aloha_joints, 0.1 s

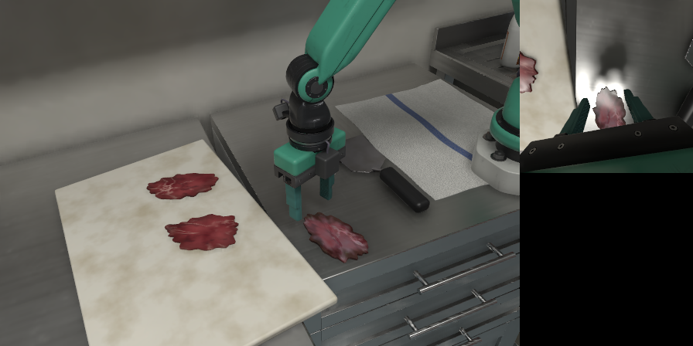R joints -39 26 116 37 63, 317 256 40, 0 0 -100, -41 -91 -1, 62. Camera 129 760 507, 39 -70 -60, -90 -42 -9
[-0.681, 0.458, 2.030, 0.648, 1.100, 0.56]

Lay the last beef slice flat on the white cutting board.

[-0.686, 0.477, 2.031, 0.630, 1.102, 0.56]
